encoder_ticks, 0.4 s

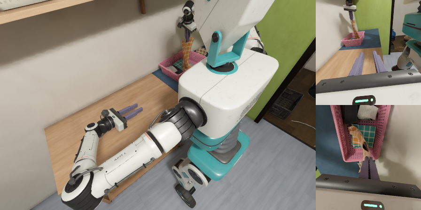R joints 120 46 -123 68 -88 81 -65, 604 -459 255, 22 -29 -93, 96 -8 25, 3. L joints 39 82 -63 104 163 -60 -107, 377 207 177, 7 -97 -24, -100 -7 0, 33. Torso joints 370. Base. Camera -118 419 773, 54 -38 -75, -66 -75 -9
3408,2566,652,2826,1049,2969,1314,3,2491,2983,1330,3232,3907,1362,829,33,370,0,0,2048

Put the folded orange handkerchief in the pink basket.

3347,2537,664,2756,1044,2901,1286,6,2491,2983,1330,3232,3907,1362,828,33,370,0,0,2048
